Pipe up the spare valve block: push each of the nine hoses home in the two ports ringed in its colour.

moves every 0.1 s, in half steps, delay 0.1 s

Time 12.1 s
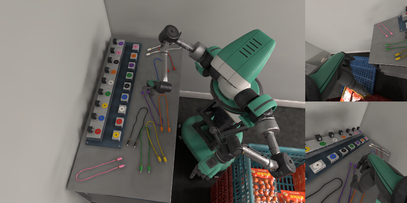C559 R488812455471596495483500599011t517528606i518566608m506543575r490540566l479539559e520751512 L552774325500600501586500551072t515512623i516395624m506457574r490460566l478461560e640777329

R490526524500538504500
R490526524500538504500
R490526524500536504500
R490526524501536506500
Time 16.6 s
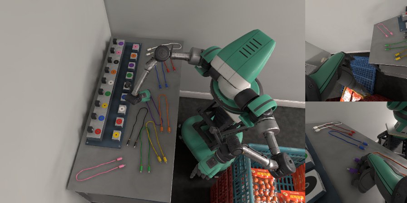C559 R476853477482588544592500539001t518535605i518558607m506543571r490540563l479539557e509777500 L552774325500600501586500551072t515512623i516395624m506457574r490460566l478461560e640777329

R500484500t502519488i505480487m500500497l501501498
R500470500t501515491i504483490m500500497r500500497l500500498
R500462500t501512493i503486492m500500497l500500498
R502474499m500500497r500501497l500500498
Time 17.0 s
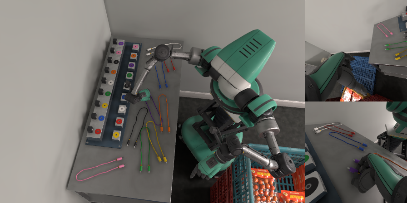C559 R476849477482588544592500539001t518535606i518558608m506543567r490540560l479540554e509774502 L552774325500600501586500551072t515512623i516395624m506457574r490460566l478461560e640777329

hold
Rm500501497r500501498l500501498
hold
hold
Rm500501499r500501499l500501499
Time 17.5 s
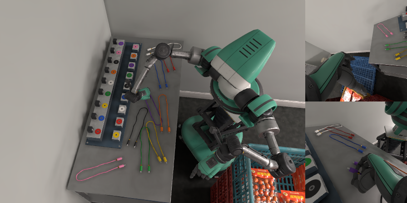C559 R476847477482588544592500539002t518535606i518558608m506544563r490541557l478541551e510774502 L552774325500600501586500551072t515512623i516395624m506457574r490460566l478461560e640777329

hold
R498482501497502499500
R498456501495504498500t500512493r499502499
R497446504489512497500
R495454507483520494500e507482526
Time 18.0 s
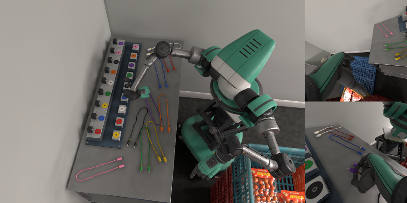C559 R476840477485590540594500535002t518534606i518558608m506545562r490543556l478542551e510771505 L552774324500600501586500551072t515512623i516395624m506457574r490460566l478461560e640777329

R491466509477524492500
R492472511476526493500
R493474513474528494500
R493476516473528497500
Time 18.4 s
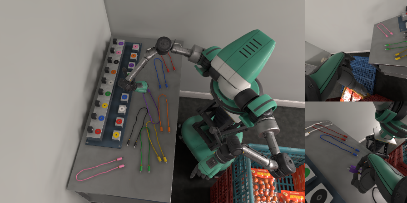C559 R475833479497597523599500514002t518534606i518558608m506545562r489543556l478542551e512770512 L552774324500600501586500551072t515512623i516395624m506457574r490460566l478461560e640777329

R492478518473526497500
R491478521474526498500
R490478524475526500500
R489480526475526500500
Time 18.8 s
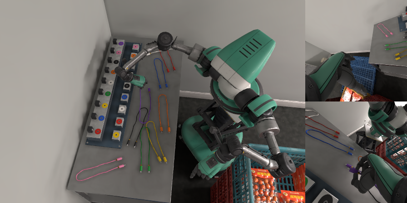C559 R473829482500600506600500497002t518534606i518558608m506545562r489543556l478542551e515771522 L552774325500600501586500551072t515512623i516395624m506457574r490460566l478461560e640777329

R490482528473526501500
R490484531474526503500
R489484534475526505500
R488484536473526506500
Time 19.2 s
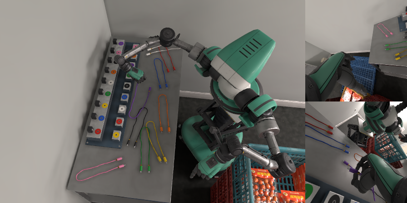C559 R471826488498599487597500477002t518534606i518558608m506545562r489543556l478542551e519774533 L552774325500600501586500551072t515512623i516395624m506457574r490460566l478461560e640777329

R487486539474526507500
R488488541474526507500
R488490543475526509500
R486490544476526511500
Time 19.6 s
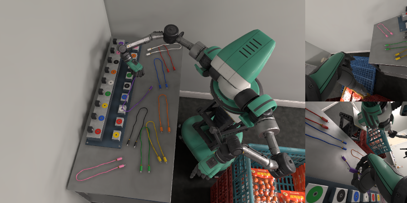C559 R468823496488595470591499459002t518534606i518558608m506545562r489543556l478542551e526778545 L552774325500600501586500551072t515512623i516395624m506457574r490460566l478461560e640777329

R487492546476526511500
R487494546477526513500
R488494548478526514500
R486496549478526514500
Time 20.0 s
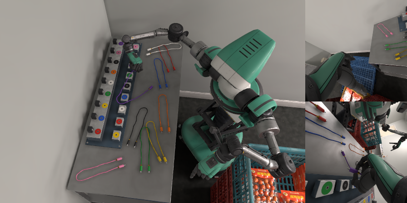C559 R464821505472587458582498442002t518534606i518558608m506545562r489543556l478542551e535785554 L552774325500600501586500551072t515512623i516395624m506457574r490460566l478461560e640777329

R486500549479526516500
R488502548480528518500
R488504548480528518500
R487504546481526520500
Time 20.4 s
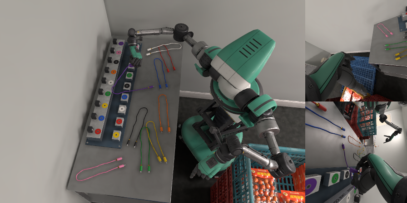C559 R460821516453575453569498427002t518534606i518558608m506545562r489543556l478542551e545792561 L552774325500600501586500551072t515512623i516395624m506457574r490460566l478461560e640777329

R488508545483526519500e545542519
R489510543484526520500
R490514540485526522500
R491518537485526522500
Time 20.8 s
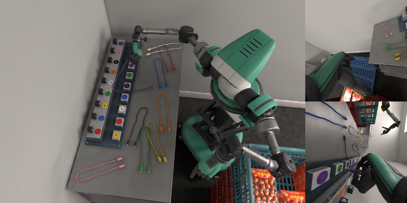C559 R457823525434561456554497416002t518534606i518558608m506545562r489543556l478542551e555801564 L552774325500600501586500551072t515512623i516395624m506457574r490460566l478461560e640776329

R491522537487526521500
R491532537488524523500
R491538530492518518500
R495536519496510509500e514524497
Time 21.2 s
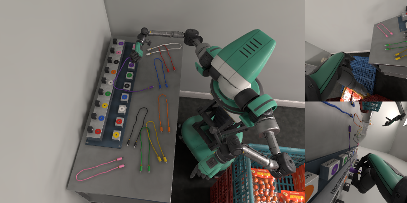C559 R454830533419546464539497408002t518534606i518558608m506545562r489543556l478542551e564808565 L552774325500600501586500551072t515512623i516395624m506457574r490460566l478461560e640777329

R498526508e504516495
R499512503
hold
hold
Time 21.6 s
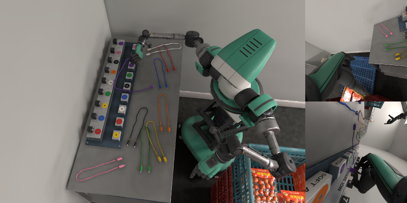C559 R454832534418545465538497408002t518534606i518558608m506545562r489543556l478542551e564810565 L552774325500600501586500551072t515512623i516395624m506457574r490460566l478461560e640776329

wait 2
R495508498504500503500
R490516499508500502500
R493518499
R498512501503500501500
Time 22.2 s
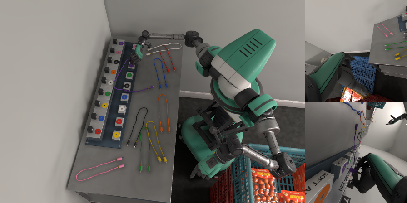C559 R453834533418546466538500408002t518534606i518558608m506545562r489543556l478542551e563810564 L552774325500600501586500551072t515512623i516395624m506457574r490460566l478461560e640776329

R501510502
R501510502
R501508502
R503508501497500499500
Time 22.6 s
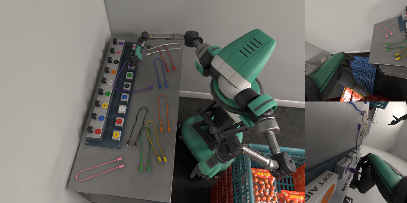C559 R452837534418545466538501408002t517535606i518558608m506545562r489543556l478542551e563810564 L552774325500600501586500551072t515512623i516395624m506457574r490460566l478461560e640776329

R504510503496500497500t502515493i504484489
R504512503496500497500t503518490i504481486
R504512503496500497500t504520488i505479484
R505512504496500497500t505523485i506477481
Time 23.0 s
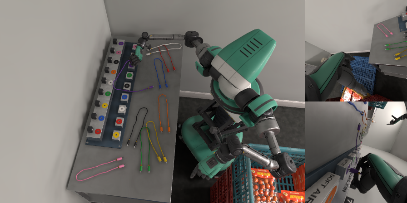C559 R453837534418545465538498408002t516535606i518558608m506545562r489543556l478542551e563810564 L552774324500600501586500551072t515512623i516395624m506457574r490460566l478461560e640776329

R505512504496500497500t505526483i506475479
Rt506527482i507474478
hold
R501510502
